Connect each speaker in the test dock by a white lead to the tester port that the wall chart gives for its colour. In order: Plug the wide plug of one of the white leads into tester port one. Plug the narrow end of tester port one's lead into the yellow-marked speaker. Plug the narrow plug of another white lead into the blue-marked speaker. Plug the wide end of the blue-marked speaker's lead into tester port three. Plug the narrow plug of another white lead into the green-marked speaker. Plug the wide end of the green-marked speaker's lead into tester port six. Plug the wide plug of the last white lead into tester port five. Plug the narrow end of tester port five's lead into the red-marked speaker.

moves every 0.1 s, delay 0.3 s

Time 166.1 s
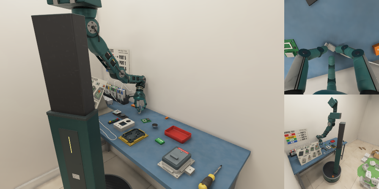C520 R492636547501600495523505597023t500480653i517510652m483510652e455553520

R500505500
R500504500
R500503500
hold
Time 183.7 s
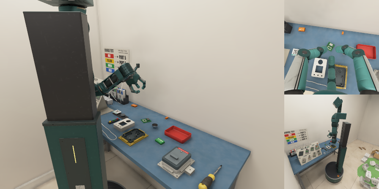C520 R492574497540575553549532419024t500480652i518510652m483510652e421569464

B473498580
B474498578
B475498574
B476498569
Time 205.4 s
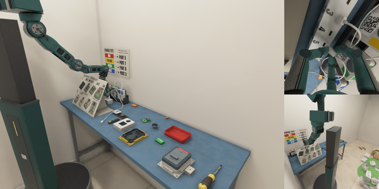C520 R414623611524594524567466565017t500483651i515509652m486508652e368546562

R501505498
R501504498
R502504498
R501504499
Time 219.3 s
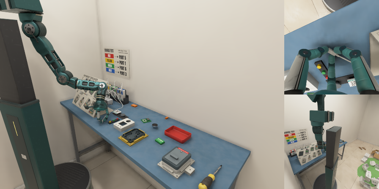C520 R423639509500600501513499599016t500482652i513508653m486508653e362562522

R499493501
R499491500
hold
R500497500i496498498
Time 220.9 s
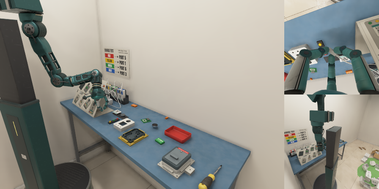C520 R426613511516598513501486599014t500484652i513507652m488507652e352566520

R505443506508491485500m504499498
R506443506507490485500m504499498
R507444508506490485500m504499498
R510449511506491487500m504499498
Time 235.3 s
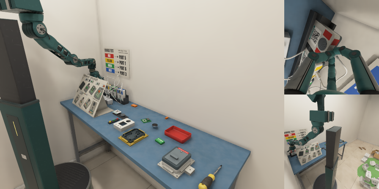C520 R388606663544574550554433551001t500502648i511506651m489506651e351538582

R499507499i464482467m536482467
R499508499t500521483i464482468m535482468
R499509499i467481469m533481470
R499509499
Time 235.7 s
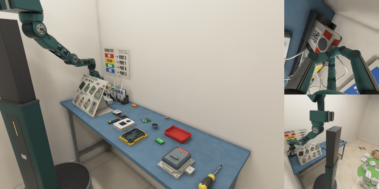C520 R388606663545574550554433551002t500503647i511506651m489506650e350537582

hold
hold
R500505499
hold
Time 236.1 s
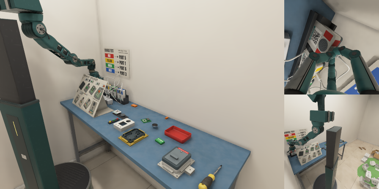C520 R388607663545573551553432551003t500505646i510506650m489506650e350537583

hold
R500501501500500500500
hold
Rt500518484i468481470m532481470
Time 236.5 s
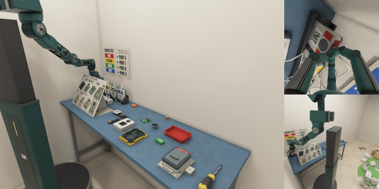C520 R388607663545573551553432551003t500505646i510506650m489506650e350537583

hold
Ri468482470m532482471
Rt500516485i470483472m530483472
Rt500512488i473484476m527484476
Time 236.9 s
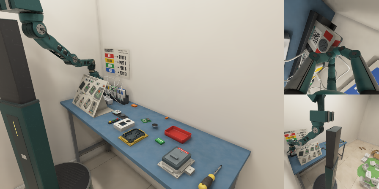C520 R388607663545573551553432551003t500505646i510506650m489506650e350538582

Rt500497497i486492489m514492489
Rt500478504i505503500m495503500
Rt500474506i514508504m487508504
Rt500475506i516509505m485509505
Rt500480506
Rt500481507i503502501m497502501
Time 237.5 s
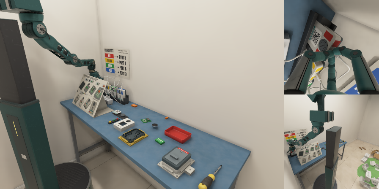C520 R388607663545573551553432551005t500494646i511507649m488507649e350537582

Rt500482507i499499499m501499499
Rt500481508
Rt500480508i498499499m502499499
Rt500478508
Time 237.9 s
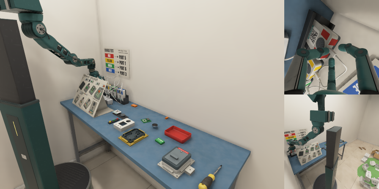C520 R388605664545573551553432550032t500484647i525514654m475514654e350537583

Rt500478508i499499500m501499500
Rt500477508
R499509499t500476508i498499500m501499500
R499505499t500475507
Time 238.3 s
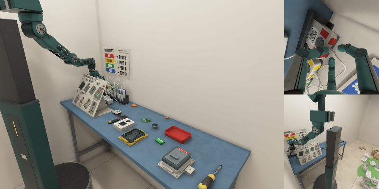C520 R388604664545573551553432550031t500482649i523513653m477513653e350537583

R499502498t500475507
R499501499t500476505
R499501499
Rt500482503
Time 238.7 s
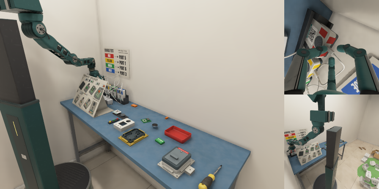C520 R388603664545573551553432550032t500477653i521512653m478513653e350537582

Rt500486502
Rt500488502
Rt500490502
R498504498t500491502
R498499497t500493502
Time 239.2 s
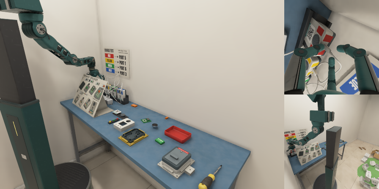C520 R388601664545573551553432550036t500470654i521512653m478512652e350538582

R497495497t500494501
R498495498t500498500
Rt500505499
Rt500510498
Rt500509498
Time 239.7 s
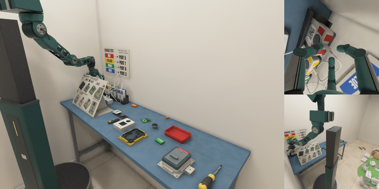C520 R388600663545574551553432551039t500465655i521512653m478512652e349540581

Rt500506498
R502502502499500500500t500506499i496498500m503498500
R506504506496502500500t500506500i495497500m508495500
R508504508495503499500t500505500i495497500m504497500
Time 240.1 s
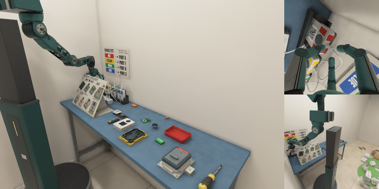C520 R387600663545573551553432551034t500473654i521512653m478512652e349540580

R505502505t500505500i495497500m505497500
R501501501499500500500t500502499i498499499m502499499
Rt500510495i487493493m513492493
Rt500503500i498499500m502499500
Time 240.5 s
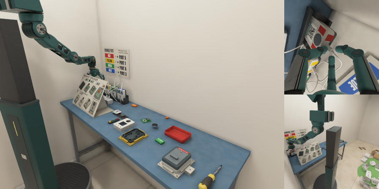C520 R390601665547575546554434553022t500480653i517510653m484509653e351532586

Rt500507497i490495495m509495495
Rt500513493i482490488m517490488
Rt500518489i477487483m523487483
R499503500501500499500t500513493i481489487m519489488
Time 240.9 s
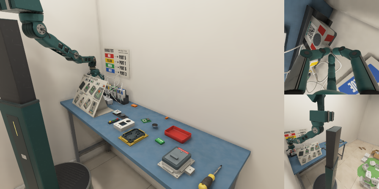C520 R390601665547576546554435553007t500487650i510506650m490506650e352530587

R498504499502500498500t500511494i483490488m517490489
R498507499t500509496i484491490m516491490
R500509499t500507497i485491491m514492491
R500510500t500505498i487492492m513493492
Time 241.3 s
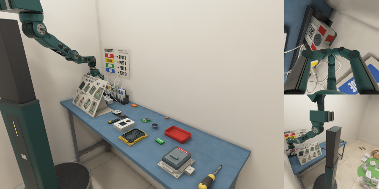C520 R389601665547575546554434553001t500492648i508505649m492505649e351531587

R500512500t500504499i488493493m511493494
R500511500t500501500i490494494m510494495
R499512499t500498502i492496496m507496496
Rt500495503i496498499m503498499
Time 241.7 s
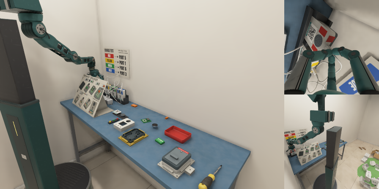C520 R389602665548574547553432551000t500495647i509505650m491505650e350533586

hold
Rt500495503i498499500m502499500
Rt500496502i499499500m501499500
Ri500500501m501500501
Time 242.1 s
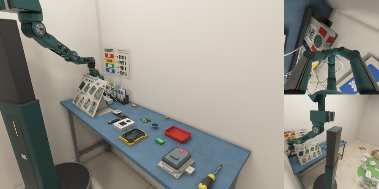C520 R389602665549573548552432551001t500494648i509505650m491505650e350532586

Rt500497501m500500501
Ri501500501
R500506499t500497501i503502501m498501501
R501498501t500498501m500500501
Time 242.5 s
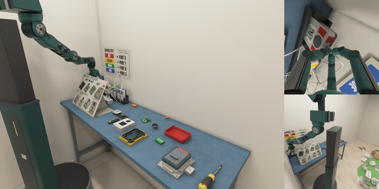C520 R389602665549573548552432551006t500489651i509505650m490506650e350532586

R501494501
R500495499m501500500
hold
Ri499500500
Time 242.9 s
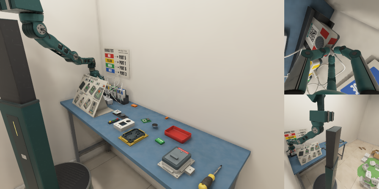C520 R389604665548574547553433552013t500486652i513508653m486508653e350533586

hold
Rt500501500m502499500
R500499500t500505500i496497500m505497500
R498498498m501499500
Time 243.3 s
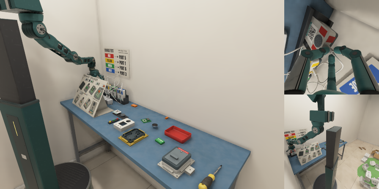C520 R389602664548574547553433552013t500485652i513508652m487508653e350533586

Rt500501500i499499499m502499499
Rt500504497i493496495m509495494
R500499501m509495495
R500498501t500505498i493496497m509495496
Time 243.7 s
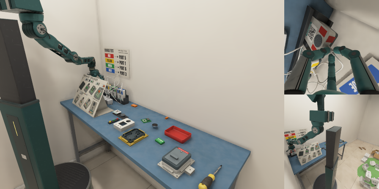C520 R389602664548574547553433552010t500488653i512507653m488507654e350534585

R500497500t500503499
R500497500t500504499i493496497m508495496
R500497500t500504498i492495495m509495495
Rt500505497i490494494m510494494
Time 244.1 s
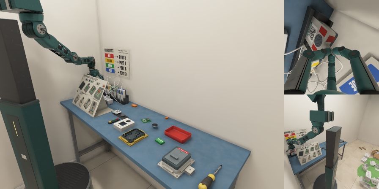C520 R389602664548574547553433552004t500490651i510506651m491505652e350534585

Rt500506497i489494494m512493493
Rt500507497i488493494
Rt500507497i488493493m513492492
R500500500t500508496i486492491m515492491
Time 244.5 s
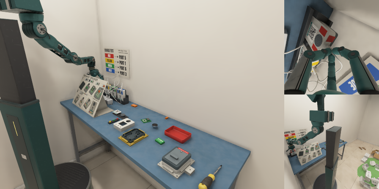C520 R389601664548574547553433552003t500492651i509505652m491505652e350535585

R500501500t500509495i485491490m516491490
R500502500i484491490m517490489
R500502500
Rt500506497i488493492m513492492
Rt500497500i497498497m503498497
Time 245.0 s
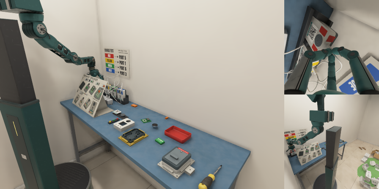C520 R389602664548574547553433552001t500493650i509505652m492505652e350534585

Rt500489502i506503500m494503500
Rt500488502i508504500m492505500
Rt500489502i508505501m491505501
Rt500496501i505503501m494503501
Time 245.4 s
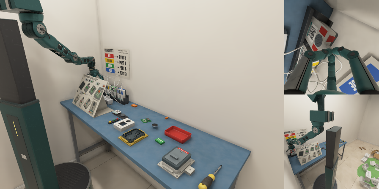C520 R389602664548574547553433552002t500492650i509505652m491505652e350534585

Ri502501500m498501500
hold
Ri499500500
hold
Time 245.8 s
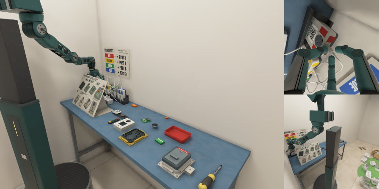C520 R389602664548574547553433552023t500480652i517510652m483510652e350534585

hold
R498490498
R495480495
R494472490502500499500
R496466487504500497500
R502460483507499495500
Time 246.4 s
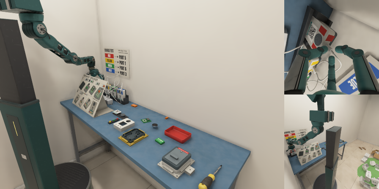C520 R388599664548574547553433552023t500480653i517510652m483510652e350535584

R508456480510499493500
R512454477513500492500
R514452478514501492500t500497499i503502500m498501500
R515451478514501492500t500492499i508504500m493504500
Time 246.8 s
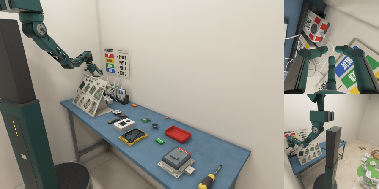C520 R388584658551568553549427547023t500480653i517510652m483510652e347545576

R515451479514501492500t500487500i512507500m488507500
R515452479514500492500t500484500i514508500m486508500
R514453479513500492500
R513455480513500492500t500494500
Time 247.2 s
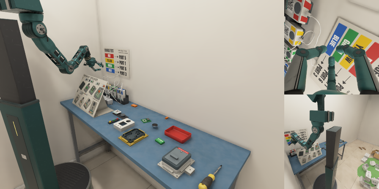C520 R393563649558550565540414531032t500475652i521512652m479512652e346553566

R512459481512501492500
R511465484510501493500
R509472488508500495500
R505484494
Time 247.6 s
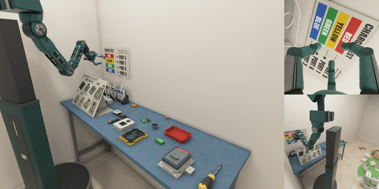C520 R399542640562530573530405513059t500462652i533519652m468519652e348556560

R502494498502500499500
hold
hold
hold
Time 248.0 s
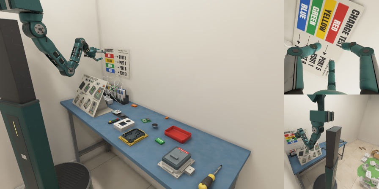C520 R402532636563519575524403504060t500461652i533519652m467519652e350556559

hold
hold
hold
hold
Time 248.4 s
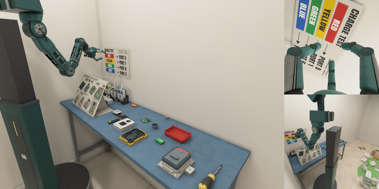C520 R402532636564519575524403504060t500461652i533519652m467519652e350557558

hold
hold
hold
hold
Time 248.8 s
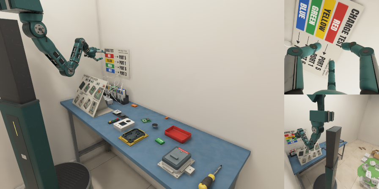C520 R402532636564519575524403504060t500461652i533519652m467519652e350557558

done
